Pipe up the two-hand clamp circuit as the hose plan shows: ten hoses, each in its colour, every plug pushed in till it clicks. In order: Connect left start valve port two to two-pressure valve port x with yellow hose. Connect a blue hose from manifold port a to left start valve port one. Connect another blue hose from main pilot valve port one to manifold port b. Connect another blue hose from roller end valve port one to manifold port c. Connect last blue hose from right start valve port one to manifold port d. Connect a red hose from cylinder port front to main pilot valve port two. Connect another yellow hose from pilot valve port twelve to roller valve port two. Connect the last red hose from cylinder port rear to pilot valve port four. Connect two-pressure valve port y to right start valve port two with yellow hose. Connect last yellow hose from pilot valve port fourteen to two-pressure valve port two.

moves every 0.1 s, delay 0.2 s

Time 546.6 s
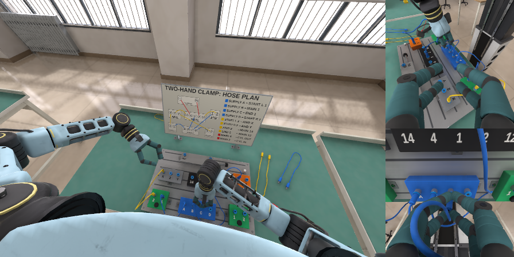C554 R514665271495595470599500484000t518498632i519509633m481505632r481493632e578615242 L462634306567553448439500421022t518519631i519481631m481481631r481519631e388567279

R502502499t500514492i500477487m500478487
R503504499t500515492i500476487m500477487r500524487
R503505499t500516491i500474486m500476486r500525486
R502504499i500473485m500475485r500526485
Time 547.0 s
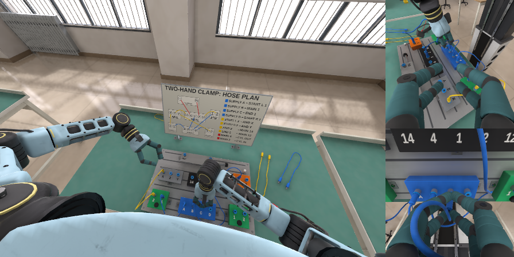C554 R514666271495595470599500484000t518498631i519509632m481505632r481493632e579615242 L462634306567553448439500421022t518519631i519481631m481481631r481519631e388567279

Rt500517490i500472484m500474484r500527484
Rt500514493i500477488m500479488r500522488
Rt500510495i500484492m500485492r500516492
Rt500507497i500488495m500489495r500512495
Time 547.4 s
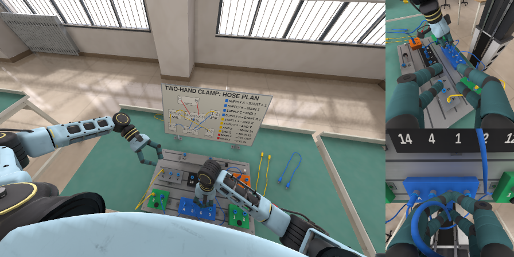C554 R514667271495595470599500484000t518499631i519509633m481505632r481493632e579615242 L462634306567553448439500421022t518519631i519481631m481481631r481519631e388567279

hold
hold
R502499498i500487494
R502496498t500509496i500485493m500487494r500514494
R501495499i500484492m500485493r500515493
